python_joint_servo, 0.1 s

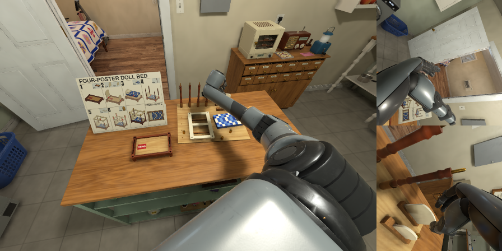R joints 25 49 -20 66 3 -65 31, 613 -618 122, -22 -54 -81, 90 -44 5, 35, tips 17 20 124, 26 71 125, 6 72 125, -13 40 67. L joints -35 98 84 137 -103 52 -14, 431 152 630, 67 -73 13, -71 -59 38, 96, tips 17 13 122, 29 -106 123, 6 -107 125, -18 -107 121. Torso joints 749. Base. Head -33 50. Camera 115 -42 660, 54 -35 -76, -54 -84 0
right.servo_j([0.440, 0.858, -0.353, 1.153, 0.059, -1.141, 0.536])
right.gripper.move(0.035)
right.move_thumb(0.017, 0.020, 0.124)
right.move_index(0.026, 0.071, 0.125)
right.move_middle(0.006, 0.072, 0.125)
right.move_ring(-0.013, 0.040, 0.067)
left.servo_j([-0.609, 1.714, 1.462, 2.394, -1.798, 0.911, -0.242])
left.gripper.move(0.096)
left.move_thumb(0.017, 0.013, 0.122)
left.move_index(0.029, -0.106, 0.123)
left.move_middle(0.006, -0.107, 0.125)
left.move_ring(-0.018, -0.107, 0.121)
torso.move(0.749)
base.move(0.000, 0.000, 0.000)
head.move(-0.572, 0.868)

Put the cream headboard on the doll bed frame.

right.servo_j([0.440, 0.856, -0.354, 1.149, 0.056, -1.135, 0.539])
right.gripper.move(0.027)
right.move_thumb(0.017, 0.023, 0.123)
right.move_index(0.026, 0.067, 0.124)
right.move_middle(0.006, 0.068, 0.124)
right.move_ring(-0.013, 0.040, 0.066)
base.move(0.000, 0.000, 0.001)
head.move(-0.569, 0.868)
